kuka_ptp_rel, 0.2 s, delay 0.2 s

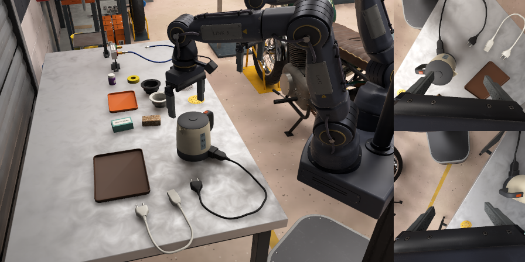R joints -52 43 -16 70 -5 82 41, 437 87 1089, 0 0 -100, 0 100 0, 110. L joints 19 11 -2 82 -18 80 -20, 411 439 1090, 0 0 -100, 0 100 0, 110. Torso joints 513. Camera -242 1110 1661, 55 -60 -58, -74 -67 -2

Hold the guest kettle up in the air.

R: PTP_REL {A1 -1.49, A2 -1.17, A3 -0.40, A4 3.89, A5 -1.39, A6 -4.12, A7 0.92}
R: GRIP(55.3)
L: PTP_REL {A1 -2.04, A2 -0.89, A3 0.10, A4 3.04, A5 -2.04, A6 -3.01, A7 8.05}
L: GRIP(55.9)
